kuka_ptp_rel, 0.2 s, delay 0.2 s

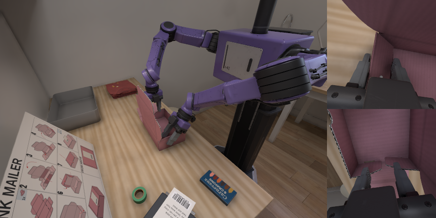R joints 109 32 53 96 -55 -74 -21, 514 -147 72, 0 1 -100, 99 12 1, 48. L joints 102 19 52 110 -115 -73 136, 523 52 42, 63 2 -77, 6 -100 3, 45. Torso joints 742. Base. Camera 708 511 550, -29 -77 -57, -92 38 -5

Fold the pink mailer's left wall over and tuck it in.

R: PTP_REL {A1 0.00, A2 0.05, A3 -0.01, A4 0.02, A5 -0.02, A6 0.02, A7 -0.04}
R: GRIP(48.4)
L: PTP_REL {A1 0.04, A2 -0.02, A3 -0.03, A4 0.09, A5 0.03, A6 -0.07, A7 0.10}
L: GRIP(44.2)
